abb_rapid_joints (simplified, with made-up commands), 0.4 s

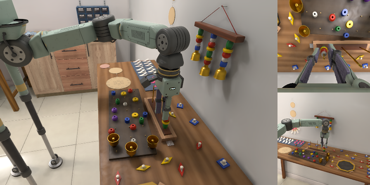R joints -6 102 89 74 79 94 111, 745 -321 101, 0 0 -100, -1 100 0, 27. Torso joints 526. Base. Camera 564 -737 468, 18 82 -54, 98 -21 1
MoveAbsJ [-5.6,101.6,89.3,73.7,79.1,93.9,111.1], v10, fine, tool0;
g_MoveTo 27.3;
Set_torso [525.7];
Set_base [0.0,0.0,0.0];

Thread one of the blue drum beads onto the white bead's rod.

MoveAbsJ [-15.3,102.4,87.5,94.7,77.7,91.5,96.2], v300, fine, tool0;
Set_base [-0.1,-0.1,0.0];
